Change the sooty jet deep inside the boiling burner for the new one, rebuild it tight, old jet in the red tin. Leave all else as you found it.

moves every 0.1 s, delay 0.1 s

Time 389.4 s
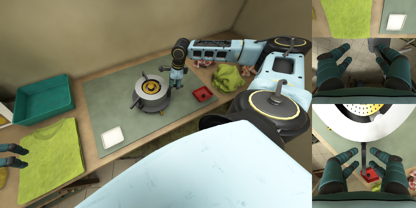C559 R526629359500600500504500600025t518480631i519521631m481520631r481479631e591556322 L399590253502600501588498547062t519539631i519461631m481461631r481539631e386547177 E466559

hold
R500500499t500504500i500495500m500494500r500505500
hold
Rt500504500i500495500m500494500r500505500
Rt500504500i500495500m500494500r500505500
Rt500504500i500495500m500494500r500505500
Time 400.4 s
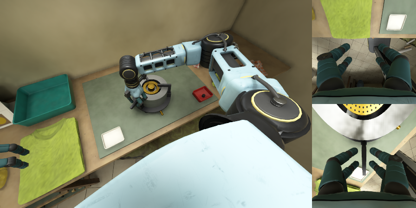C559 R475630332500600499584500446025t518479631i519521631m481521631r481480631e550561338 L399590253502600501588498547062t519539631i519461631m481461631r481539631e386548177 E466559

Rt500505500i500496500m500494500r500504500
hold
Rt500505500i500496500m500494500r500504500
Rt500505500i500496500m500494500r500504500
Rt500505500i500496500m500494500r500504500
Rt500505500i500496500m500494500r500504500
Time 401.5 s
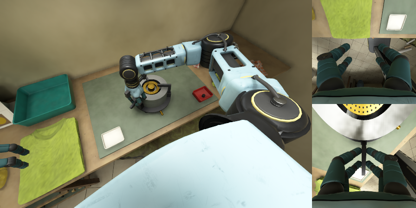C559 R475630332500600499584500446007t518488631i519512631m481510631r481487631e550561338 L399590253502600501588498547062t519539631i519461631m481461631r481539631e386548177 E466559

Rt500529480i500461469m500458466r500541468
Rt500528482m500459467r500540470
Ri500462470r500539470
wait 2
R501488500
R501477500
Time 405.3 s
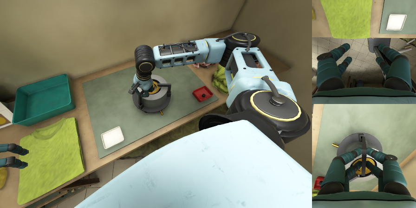C559 R483619338486598512416481551003t519491630i519510630m481508631r481489630e567560335 L399590253502600501588498547062t519539631i519461631m481461631r481539631e386547177 E466559

R504502497
R504502497
R504502497
R503502498499500500500
R500502500499500499500
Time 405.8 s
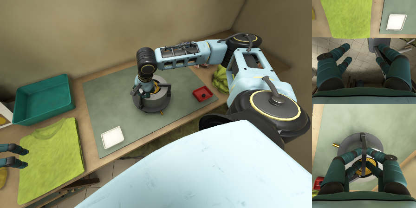C559 R484621337486598513416481551003t519491630i519510630m481508631r481489630e568560334 L399590253502600501588498547062t519539631i519461631m481461631r481539631e386547177 E466559

R498503501498500497500
R497503502498500496500
R496503502497500496500
R496503502497500496500
R496503502497500496500
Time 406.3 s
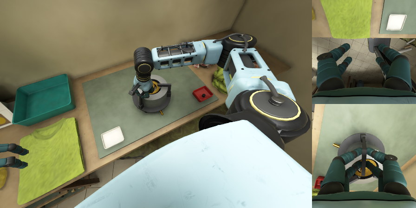C559 R483622338490599510415486551003t519491630i519510630m481508631r481489630e566561335 L399590253502600501588498547062t519539631i519461631m481461631r481539631e386547177 E466559

R497504502497500496500
R497504502498500496500
R497504501498500496500
R497505501498500496500
R497505501498500496500
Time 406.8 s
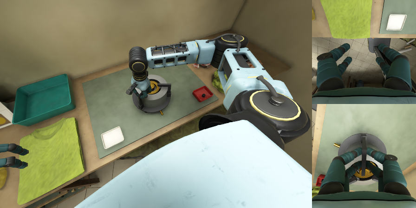C559 R481624339496600506415493551003t519491630i519510630m481508631r481489630e561561336 L399590253502600501588498547062t519539631i519461631m481461631r481539631e386547177 E466559

R498505501498500497500
R499505501498500498500
R499505501
R500505500499500499500
R500505500
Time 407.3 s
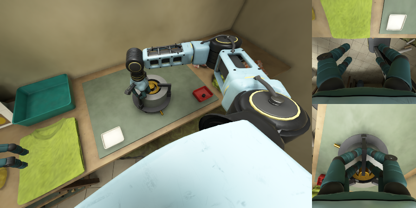C559 R480627340500600503414498552003t519491630i519510630m481508631r481489630e557563337 L399590253502600501588498547062t519539631i519461631m481461631r481539631e386547177 E466559

R501506499
R501505499t500514494i500478488m500476487r500523488
R501503499t500499500i500500501m500500499r500501500
Rt500498500i500502500m500502500r500498500
Rt500496500i500504500m500504500r500496500
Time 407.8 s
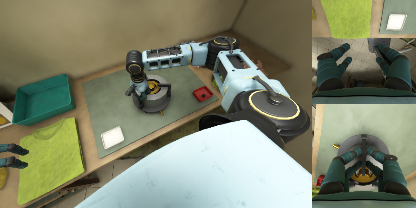C559 R480629340500600503414499552006t519489631i519512631m481510631r481488631e556564337 L399590253502600501588498547062t519539631i519461631m481461631r481539631e386547177 E466559

Rt500494500i500507500m500508500r500493500
Rt500493500i500507500m500508500r500493500
Ri500504500m500506500r500496500
Rr500499500
Rm500501500
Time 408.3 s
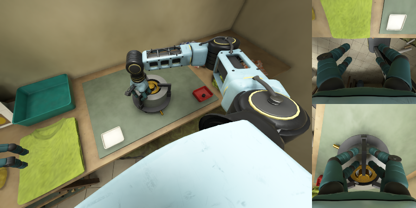C559 R480629340500600503414499552022t519481630i519519631m481519631r481481631e556564337 L399590253502600501588498547062t519539631i519461631m481461631r481539631e386547177 E466559

hold
Rt500500501
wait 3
R502484499
R506469500500497500500t500494500i500506500m500505500r500494500
R523460502500486500500t500483500i500518500m500517500r500482500e525481498
R543462503500472500500t500482499i500518500m500518499r500482500e544480492
R561471505499461500500t500488499m500513499e560482484
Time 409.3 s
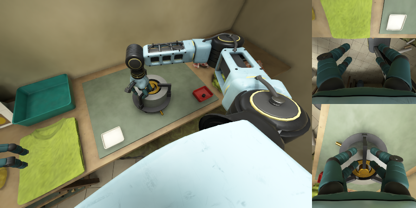C559 R482622340500600503412498548035t519474632i519525631m481525632r481475631e559561337 L399590253502600501588498547062t519539631i519461631m481461631r481539631e386547177 E466559

R572479505499454499500e566484476
R577485506499451499500m500503500
R578487506499450498500
R577487506499449498500
R577487505499449498500
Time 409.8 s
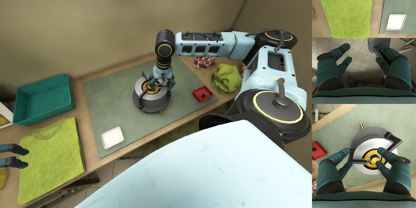C559 R510612343498600502401498487059t519462631i519537631m481538631r481463631e586554326 L399590253502600501588498547062t519539631i519461631m481461631r481539631e386548177 E466559

R577487505499450498500
R575488505499452498500
R563490504499459498500
R549492503500468498500
R530495502500480498500
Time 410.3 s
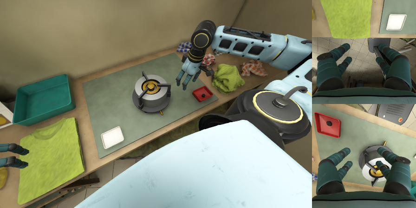C559 R540607346498600500432499426059t519462631i519537631m481538631r481462631e606550305 L399590253502600501588498547062t519539631i519461631m481461631r481539631e385548178 E466559

hold
hold
hold
hold
hold
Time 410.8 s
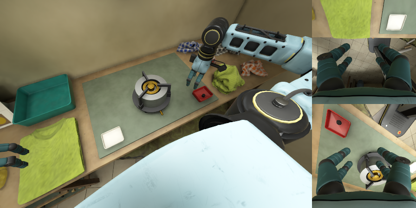C559 R548606346500600500446500416059t519462631i519537631m481538631r481462631e609549300 L399590253502600501588498547062t519539631i519461631m481461631r481539631e386547178 E466559

hold
hold
hold
hold
hold
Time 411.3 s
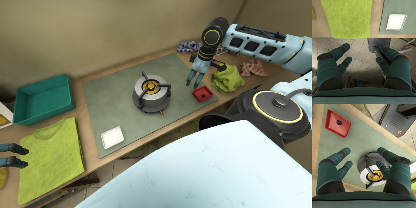C559 R548606346500600500446500416059t519462631i519537631m481538631r481462631e609549300 L399590253502600501588498547062t519539631i519461631m481461631r481539631e386547178 E466559

hold
hold
hold
hold
hold
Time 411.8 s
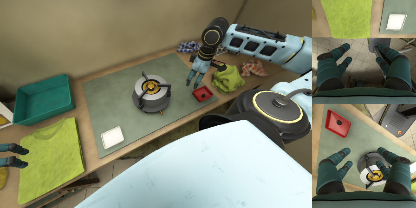C559 R548606346500600500446500416059t519462631i519537631m481538631r481462631e609549300 L399590253502600501588498547062t519539631i519461631m481461631r481539631e386547178 E466559

done
